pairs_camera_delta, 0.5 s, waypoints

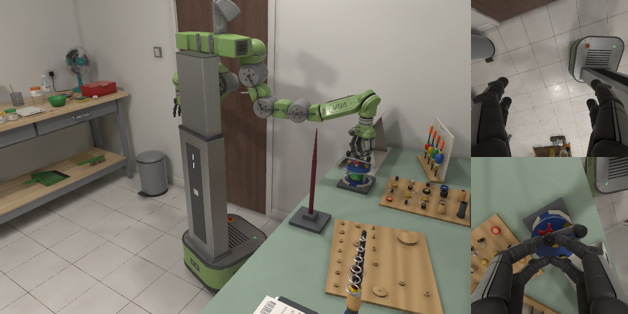R 572 -11 1582, 2 91 42, -49 -36 80, 15, tips 18 -16 146, 18 15 146, -18 7 143, -18 -7 143. L -349 -260 2286, 3 91 41, 61 31 -73, 126, tips 18 74 147, 18 -74 147, -18 -74 147, -18 74 147. Base. Camera 820, -3 -91 -41

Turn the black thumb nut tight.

R: position x=-1 y=+8 z=-18 rotation rx=+1.4 ry=+61.5 rz=+27.9 grip=-14 thumb thumb_x=+0 thumb_y=+7 thumb_z=-3 index index_x=+0 index_y=-10 index_z=-4 middle middle_x=+0 middle_y=-2 middle_z=+0 ring ring_x=+0 ring_y=+2 ring_z=-1 | L: position x=+0 y=+0 z=+0 rotation rx=-0.1 ry=+0.1 rz=+0.0 | base forward=+1 left=+0 turn_left=+0.0
